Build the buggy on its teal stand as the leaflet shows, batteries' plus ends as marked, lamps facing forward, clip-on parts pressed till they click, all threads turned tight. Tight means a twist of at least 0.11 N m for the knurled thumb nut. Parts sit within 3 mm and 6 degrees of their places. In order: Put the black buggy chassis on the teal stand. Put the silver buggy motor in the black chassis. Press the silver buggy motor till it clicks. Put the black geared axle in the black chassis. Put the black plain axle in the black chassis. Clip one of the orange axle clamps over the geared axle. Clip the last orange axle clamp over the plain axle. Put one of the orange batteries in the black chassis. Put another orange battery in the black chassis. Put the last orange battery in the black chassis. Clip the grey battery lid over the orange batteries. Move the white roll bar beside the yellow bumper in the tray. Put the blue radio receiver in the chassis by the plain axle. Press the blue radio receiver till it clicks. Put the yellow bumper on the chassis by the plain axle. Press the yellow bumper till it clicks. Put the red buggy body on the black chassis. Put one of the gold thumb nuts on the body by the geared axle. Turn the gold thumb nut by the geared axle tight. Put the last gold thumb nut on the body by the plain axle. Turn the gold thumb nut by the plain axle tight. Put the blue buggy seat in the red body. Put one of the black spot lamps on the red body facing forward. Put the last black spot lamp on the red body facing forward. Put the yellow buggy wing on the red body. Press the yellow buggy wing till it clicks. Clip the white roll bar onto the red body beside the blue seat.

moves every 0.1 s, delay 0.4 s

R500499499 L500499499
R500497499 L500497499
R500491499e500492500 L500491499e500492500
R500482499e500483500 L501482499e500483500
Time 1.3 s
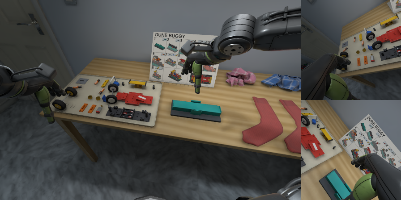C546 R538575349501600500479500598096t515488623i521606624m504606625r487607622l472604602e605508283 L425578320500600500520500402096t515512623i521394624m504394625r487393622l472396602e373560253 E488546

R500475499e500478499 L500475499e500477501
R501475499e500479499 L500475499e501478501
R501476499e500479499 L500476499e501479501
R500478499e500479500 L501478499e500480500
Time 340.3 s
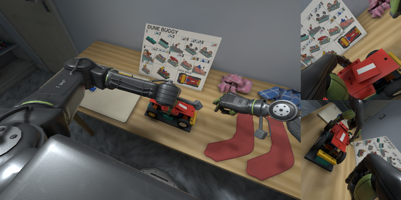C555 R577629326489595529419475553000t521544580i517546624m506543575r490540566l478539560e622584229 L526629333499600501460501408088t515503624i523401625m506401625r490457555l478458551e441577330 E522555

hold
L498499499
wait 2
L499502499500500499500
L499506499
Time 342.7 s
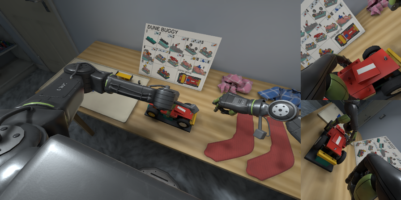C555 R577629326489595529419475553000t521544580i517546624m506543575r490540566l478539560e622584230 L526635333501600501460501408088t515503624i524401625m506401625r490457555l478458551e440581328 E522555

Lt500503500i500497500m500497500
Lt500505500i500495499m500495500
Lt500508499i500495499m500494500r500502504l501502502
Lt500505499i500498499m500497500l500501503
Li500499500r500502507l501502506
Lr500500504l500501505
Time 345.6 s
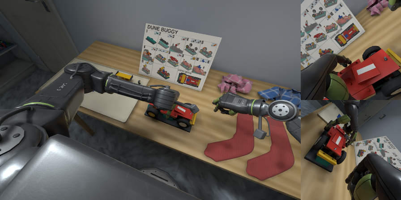C555 R577629326489595529419475553000t521544580i517546624m506543575r490540566l478539560e622584230 L526635333501600501460501408096t515512623i524395624m506394625r490460566l479461559e440580328 E522555

hold
hold
hold
hold
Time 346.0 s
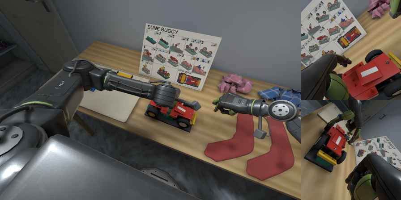C555 R577629326489595529419475553000t521544580i517546624m506543575r490540566l478539560e622584230 L526628333501600501460501408096t515512623i524395624m506394625r490460566l479461559e440576330 E522555

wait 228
L487497504500498500500t500490501i500507501m500507500
L474495510500497500500t500483501i500516501m500513500
L461496515500496500500t500484501m500513500
L452499517500494500500t500486500i500512500m500513500
L448502518500494500500t500486500i500512500m500512500e453488486
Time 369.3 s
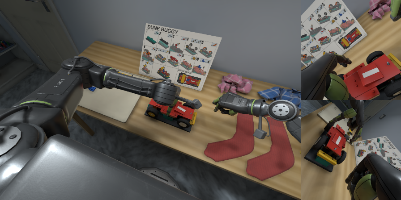C555 R577629326489595529419475553000t521544580i517546624m506543575r490540566l478539560e622584230 L526628333501600501460501408096t515512623i524396624m506394625r490460566l479461559e438576330 E522555

L449503519500494500500t500486500i500512500m500512500
L449502520500494500500t500487500i500512500m500512500
L449502519500494501500t500491500i500510500m500512500
L449502519500494501500t500498500i500505500m500507500
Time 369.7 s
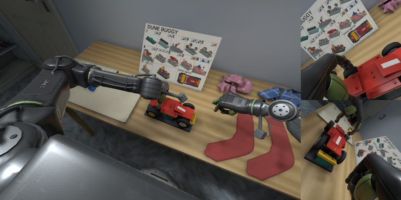C555 R577629326489595529419475553000t521544580i517546624m506543575r490540566l478539560e622584230 L506627341501600501468501405062t515490624i524415625m506413625r490460566l479461559e420573325 E522555

L450503519500494500500t500499500i500504500m500505500
L449503519500494500500m500501500e469482476
L450502519500494500500t501495499i499504499m500502499r500500498l500500499
L450502519500493500500t501499500i500501500m500501500r499500500l500501500
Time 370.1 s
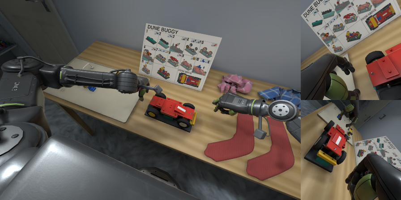C555 R577629326489595529419475553000t521544580i517546624m506543575r490540566l478539560e622584230 L487629349501600501475501403037t515478624i524427625m506426625r490460566l479461559e402567316 E522555

L450503518500493501500t501495499i499503499m500503499r500500499l500500499
L450503518500494501500t500500501i500500501m500500501r500500501l500500501
L450503519500494500500t500495500i500502500m500502500r500500499l500500499
L449503519500494500500t499502501i500498501m500500501r500500501l500500501
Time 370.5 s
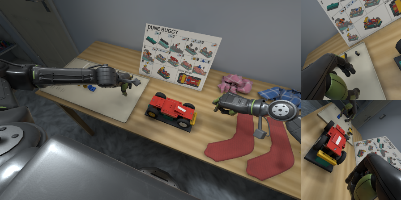C555 R577629326489595529419475553000t521544580i517546624m506543575r490540566l478539560e623584230 L466630358501600501484501401032t515476624i524431625m506429625r490460565l479461559e390561305 E522555

L450503519500494500500i500498500
L450502519500494500500m500499500
L450503519500494501500
L450503518500494501500t500501500
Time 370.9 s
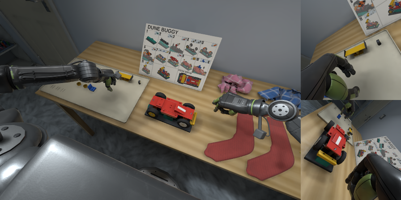C555 R577629326489595529419475553000t521544580i517546624m506543575r490540566l478539560e623584230 L444632366500600500494500400028t515474624i524432625m506430625r490460565l479461559e383556297 E522555

L451504518500494500500
L453503518501494500500
L457504516501494501500
L468507511500496501500
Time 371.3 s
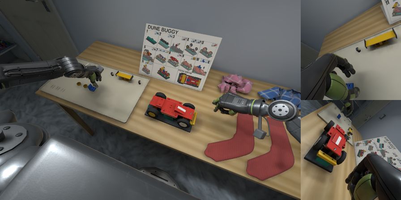C555 R577629326489595529419475553000t521544580i517546624m506543575r490540566l478539560e623585230 L422634375500600499503499400032t515476625i523430625m506430625r490460566l478461560e381554293 E522555

L480509507500497500500
L491505503
hold
hold
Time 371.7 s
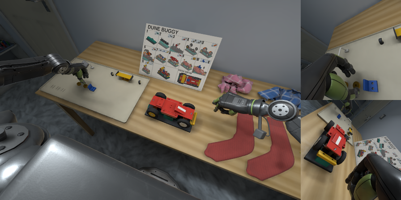C555 R577629326489595529419475553000t521544580i517546624m506543575r490540566l478539560e623584230 L403637383500600499511499401032t515477625i523430625m506429625r490460566l478461560e382555293 E522555

hold
L500499499
L500500499
L502507499
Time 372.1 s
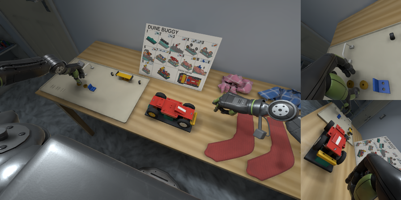C555 R577629326489595529419475553000t521544580i517546624m506543575r490540566l478539560e623584230 L399639384500600499513499401032t515477625i523430625m506429625r490460566l478461560e382556294 E522555

L503515499
L503519499500501500500
L502519499
L501514498
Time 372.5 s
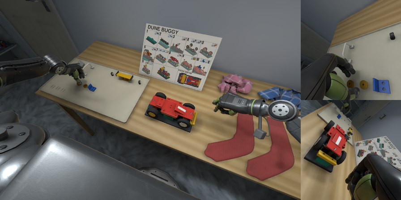C555 R577629326489595529419475553000t521544580i517546624m506543575r490540566l478539560e623584230 L399642384500600499513499401032t515477625i523430625m506429625r490460566l478461560e382556295 E522555

L501509499
L500507499
L501506499
L501503499e502500503
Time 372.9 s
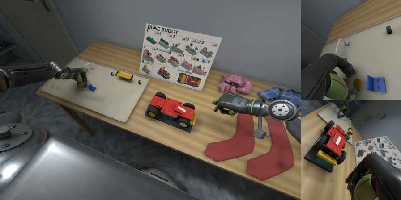C555 R577629326489595529419475553000t521544580i517546624m506543575r490540566l478539560e623584230 L400649384500600499512499401032t515477625i523430625m506429625r490460566l478461560e384560297 E522555

Le502498504
hold
Lt500494500i500505500m500504500
hold
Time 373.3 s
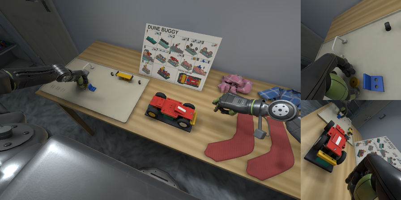C555 R577629326489595529419475553000t521544580i517546624m506543575r490540566l478539560e623584230 L400652384500600499512499401032t515477625i523430625m506429625r490460566l478461560e385561298 E522555

Lt500494500i500505500m500505500
Lt500494500i500505500m500505500
Lt500495500i500505500m500505500
Lt500500499i500501500m500505500
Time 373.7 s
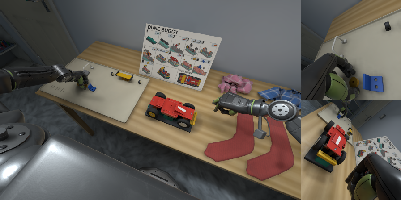C555 R577629326489595529419475553000t521544580i517546624m506543575r490540566l478539560e623584230 L400652384500600499512499401024t515473625i523434625m506433625r490460566l478461560e385560299 E522555

Lt500500499m500505500
Lt501496499i500503499m500500499
Lt501489498i500506499m500501499r500500499l500500499
Lt501485496i499507498m500502498r500500497l501500497
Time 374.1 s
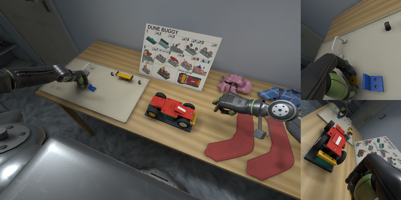C555 R577629326489595529419475553000t521544580i517546624m506543575r490540566l478539560e623584230 L400652384500600499512499401019t515471625i524436626m506437625r490460566l478461560e385560299 E522555

Lt501487497m500504499
L500496499i499507498r500500497
L500492499i499508498r500500497l501500497
L500487499m499505498
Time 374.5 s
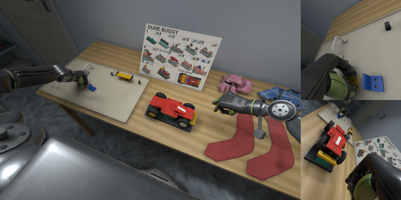C555 R577629326489595529419475553000t521544580i517546624m506543575r490540566l478539560e623584230 L400652384500600499512499401016t514469624i524437626m506438625r490460564l479461558e385560299 E522555

L501483499t502488497r500500497
L501478499t503488497r500500497l500500498
L501476499l500500498
L501484498t503487496i498509497r500499497
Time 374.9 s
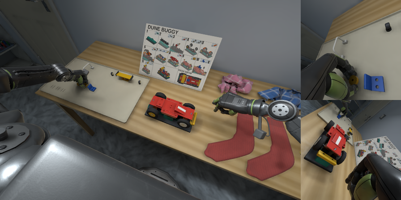C555 R577629326489595529419475553000t521544580i517546624m506543575r490540566l478539560e623584230 L400649384500600499512499401016t514469624i524437626m506438625r490460561l479461555e385559298 E522555

Lt502487496l500499498
L501498499
Lt502486496r499499499
Ll500499499
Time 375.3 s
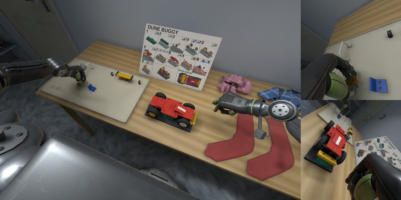C555 R577629326489595529419475553000t521544580i517546624m506543575r490540566l478539560e623585230 L400642384500600499512500401016t515469625i524437626m506439625r491460558l479461553e383556295 E522555

hold
Li498510497m500505498r500498499
L502498499t502485496l500499500
hold
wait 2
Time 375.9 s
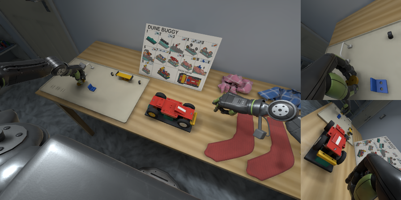C555 R577629326489595529419475553000t521544580i517546624m506543575r490540566l478539560e623584230 L400641384500600499512499401016t515469624i524437626m506439625r490459557l478459551e383556295 E522555

R498497498497503504500 L514495493500497500500
R494495498493507508500 L529491487500493500500
R492496498492509510500 L542489483501490500500
R492500498491509511500 L548489481501489500500
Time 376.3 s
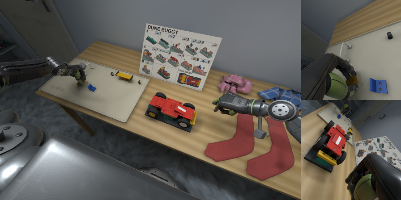C555 R577629326489595528420475554000t521544580i517546624m506543575r490540566l478539560e623584230 L401641384500600499513499401016t514468625i524437626m506439625r490457556l478458551e383556295 E522555

R491502498491509512500 L551490480500489500500
R491503498492509512500 L551490480500488500500
R491503497493509513500 L551490480500488500500
R492503497493510513500 L551490480500488500500
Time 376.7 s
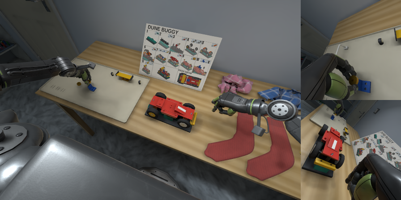C555 R573629326477596518432471567000t521544580i517546624m506543575r490540566l478539560e622585230 L419637377500600500527500404016t514468625i524437626m506439625r490457556l478458551e383556296 E522555

R492503497493510513500e499504497 L551491480499488500500e523511528
R492504497494509513500e499504496 L551491479499488500500
R492504497495509514500 L551491479500489500500
R492504496495510514500 L551491479500489500500
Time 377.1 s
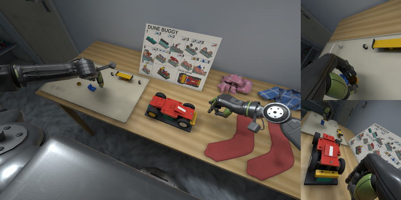C555 R569630325463592513446468578000t521544580i517546624m506543575r490540566l478539560e621588229 L438634370500600501541501409016t514468625i524437626m506439625r490457556l478458551e388561303 E522555

R492504496496510514500 L551492480499488500500
R492505496497510514500 L551492480499488500500
R491506496497509515500 L551492480500488500500e552513526
R491505496498509515500 L551492479500488500500e555503525
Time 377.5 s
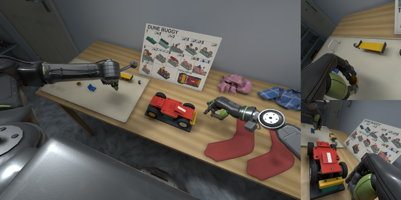C555 R564632324447584511464466587000t521544580i517546624m506543575r490540566l478539560e620590227 L460630361500600501556500417016t514468625i524437626m506439625r490457556l478458551e402566315 E522555

R491505496498509515500 L551492479500488500500e558494523
R491505496499510514500 L550492480500489500500e559485520
R491507497500510514500 L544494482500490500500e555484514
R492507497500509514500 L537495485500491500500e547484509
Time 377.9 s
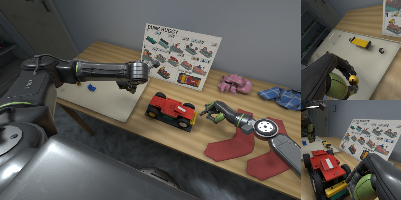C555 R560634323432571516485464592000t521544580i517546624m506543575r490540566l478539560e617596222 L482627352500600500570500429016t514468625i524437626m506439625r490457556l478458551e423571327 E522555

R495505497500506509500 L526501489499494500500e533487505
L515506493499497500500e521492502
L506505497500498499500e509495501
Le503499500
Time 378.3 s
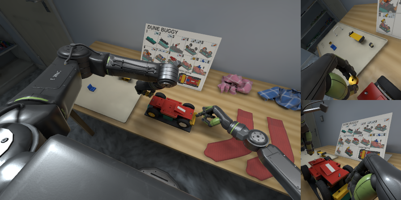C555 R556637322420554527507464593000t521544580i517546624m506543575r490540566l478539560e610605216 L502625344500600501581501441016t514468625i524437626m506439625r490457556l478458551e446565333 E522555

hold
hold
hold
hold
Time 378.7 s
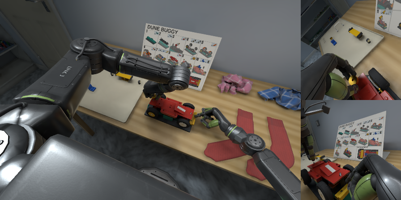C555 R556637322420553528508464593000t521544580i517546624m506543575r490540566l478539560e609606215 L505627343500600500582500443016t514468625i524437626m506439625r490457556l478458551e452563334 E522555

L498499499
L497499499
hold
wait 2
L498499499499501500500
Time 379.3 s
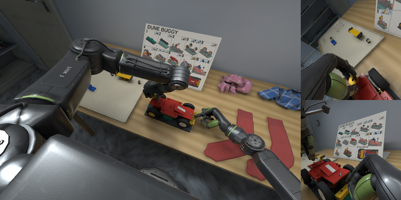C555 R556637322420553528508464593000t521544580i517546624m506543575r490540566l478539560e608606215 L505627343500600500582500443016t514468625i524437626m506439625r490457556l478458551e451563334 E522555

L497498498499501501500e500494501
L498499498e502489502
L499501499e504492501
L499504499e503496500
L499506500e503497500
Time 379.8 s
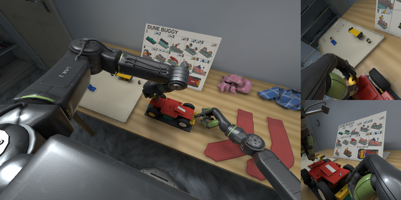C555 R556637322420554528508464593000t521544580i517546624m506543575r490540566l478539560e609606215 L504627343500600499582500442016t514468625i524437626m506439625r490457556l478458551e451562334 E522555

Le503499500
L499501499
hold
L499499499
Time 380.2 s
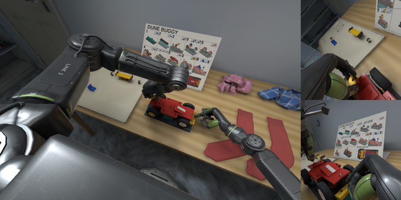C555 R556637322420554528508464593000t521544580i517546624m506543575r490540566l478539560e608607215 L504628343499600499582500442016t514468625i524437626m506439625r490457556l478458551e452560334 E522555

hold
L499499500500500499500e499495501
L499500499e500493501
L499502499e503495500
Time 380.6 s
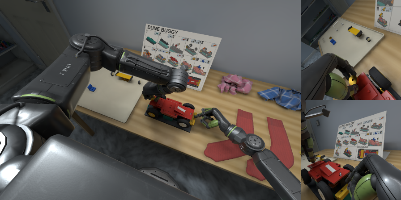C555 R556637322420554528508464593000t521544580i517546624m506543575r490540566l478539560e608606215 L504629343499600499582500442016t514468625i524437626m506439625r490457556l478458551e453560334 E522555

L499503499e504496500
Le503498500
hold
hold
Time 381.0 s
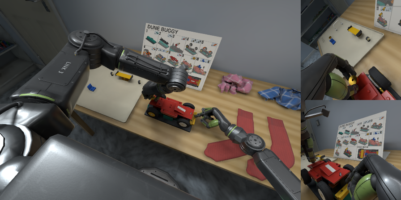C555 R556637322420554528508464593000t521544580i517546624m506543575r490540566l478539560e608607215 L504630343500600499582500442016t514468625i524437626m506439625r490457556l478458551e453558335 E522555

hold
R498502499501500500500 L499499500500523499500t501489497i499508498m501503499
R497506498501499500500 L499500500500546499500t500496499i500503499m500501499e476485501
R497507498 L498500499500555499500t500501500i500499500m500499500
